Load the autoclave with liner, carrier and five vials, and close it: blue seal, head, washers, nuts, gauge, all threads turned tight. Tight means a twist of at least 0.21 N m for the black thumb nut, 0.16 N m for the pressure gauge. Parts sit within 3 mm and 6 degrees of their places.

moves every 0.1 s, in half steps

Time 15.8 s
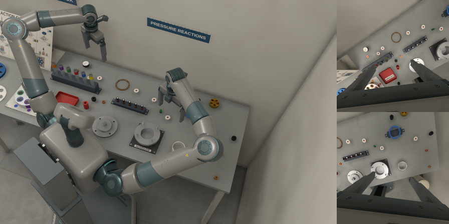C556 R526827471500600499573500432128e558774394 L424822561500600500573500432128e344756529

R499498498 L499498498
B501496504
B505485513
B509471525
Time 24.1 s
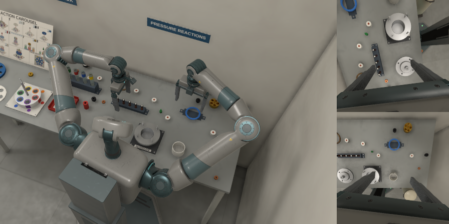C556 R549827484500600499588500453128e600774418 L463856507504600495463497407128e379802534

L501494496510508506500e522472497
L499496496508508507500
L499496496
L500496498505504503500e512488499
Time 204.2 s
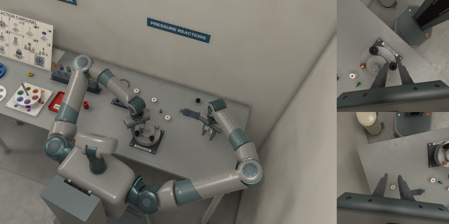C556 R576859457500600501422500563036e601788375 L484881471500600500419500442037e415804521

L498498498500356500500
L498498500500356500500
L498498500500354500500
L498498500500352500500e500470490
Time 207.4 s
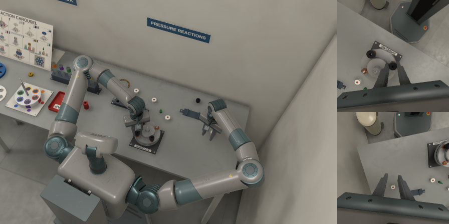C556 R576859457500600501422500563036e601788375 L484881471500600500402500478027e415807521

L498498498500646500500
L498498498500646500500
L498498498500646500500
L498498498500646500500e507528503
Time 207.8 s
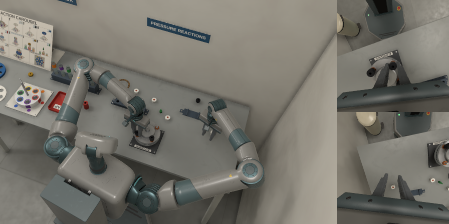C556 R576859457500600501422500563036e601788375 L484881471500600500419500559027e416812522

L498498498500648500500
L498498498500648500500
L498498498500646500500
L496498499500646500500e503526503
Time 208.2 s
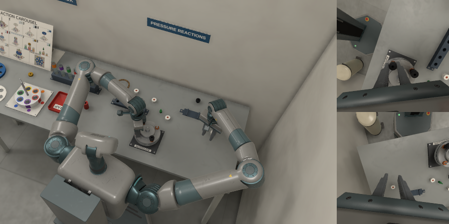C556 R576859457500600501422500563036e601788375 L484881471500600500481500598027e417816523

L496498499500632500500
L496498499500590500500
L496498499500546500500
hold
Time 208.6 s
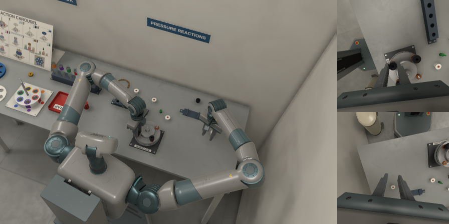C556 R576859457500600501422500563036e601788375 L484881471500600500548500588027e417819523

hold
hold
L498498498500452500510
L498498498500404500509e496482499
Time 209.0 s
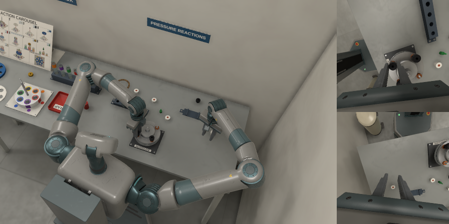C556 R576859457500600501422500563036e601788375 L484881471500600500546500589037e417819523

L498498500500368500500
L498498500502358500500
L498498498500354500500
L498498498500354500500e495476497
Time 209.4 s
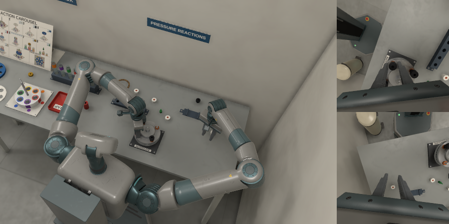C556 R576859457500600501422500563036e601788375 L484881471500600500480500598036e417815523

L498500498500354500500
L498498498500354500500
L498498498500354500500e497472495
L498498498500354500500
